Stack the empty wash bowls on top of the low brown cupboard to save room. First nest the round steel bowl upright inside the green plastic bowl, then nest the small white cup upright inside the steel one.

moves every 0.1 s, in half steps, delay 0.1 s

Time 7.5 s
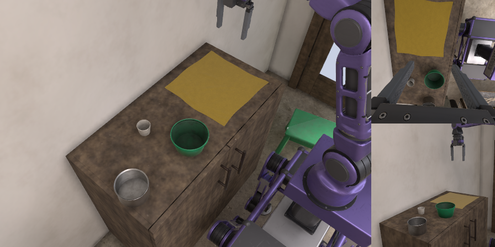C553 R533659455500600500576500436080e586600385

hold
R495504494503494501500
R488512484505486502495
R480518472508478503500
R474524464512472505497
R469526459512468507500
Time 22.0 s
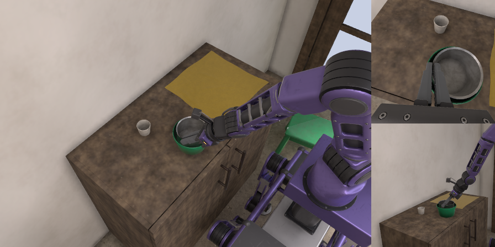C553 R497723397442576529545501589005e569601346

hold
hold
R500496500
R498474501
R492454506500500500520
R468458525500498500500
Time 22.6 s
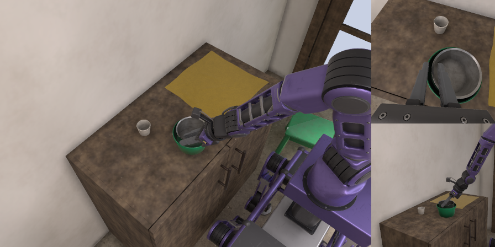C553 R496719397442576529545501589019e575599348

R440474545500496500532
R424494559502496499500
R421510561502494499522
R421526556
R428532553500496500500
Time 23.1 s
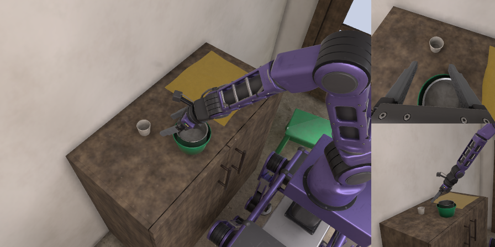C553 R479717410441576527541500591074e564603363

R443534534
R462534523
R479520508
R493506504
hold
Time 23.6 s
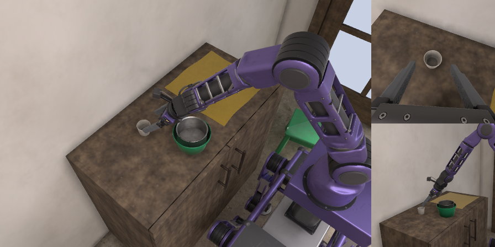C553 R468724417441577526540500592074e555610369

hold
R487518504501500502497
R474534510500500500495
R469542510500500500500
R473536513500500500497
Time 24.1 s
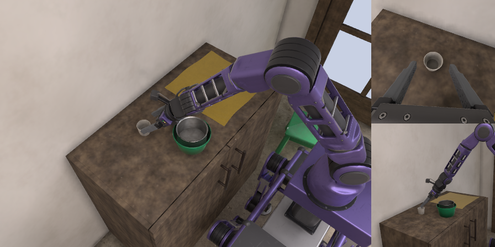C553 R464728418441576526540500592069e550613368

R474532506
R481524511
R488514503
hold
hold
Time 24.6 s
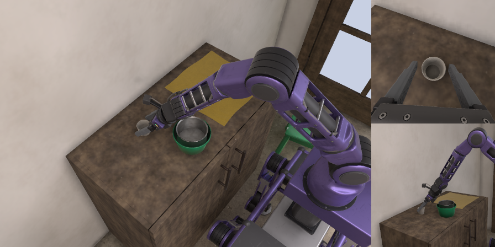C553 R459736420441576526540500592066e543620370

hold
R500500500500500500496
hold
R501500502500500500496
hold
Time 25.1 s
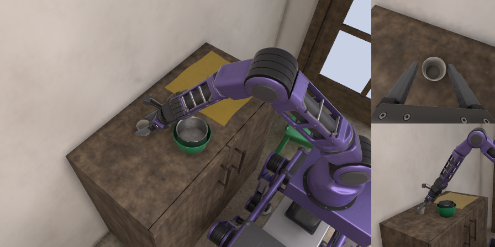C553 R459736420441576526540500592062e543620370

R500500500500500500496
hold
R500500500500500500496
hold
R500500500500500500496
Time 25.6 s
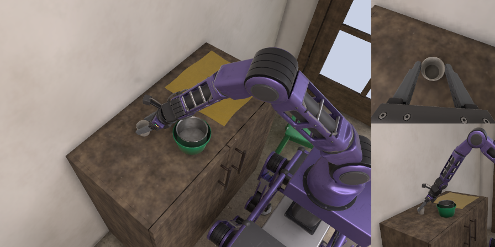C553 R459736420441576526540500592050e543620370

hold
R500496500500500500496
R502478499
R508456498500500500496
R522436494
